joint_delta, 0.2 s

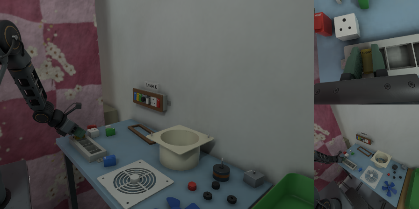R joints -58 34 118 -98 35 -39, 400 348 852, 72 8 -69, 11 -99 0, 20. Torso joints 463. Base. Camera 207 -607 1242, 52 81 -27, 84 -55 -1

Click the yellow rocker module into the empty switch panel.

R502517494490497511480 T499 B500500500
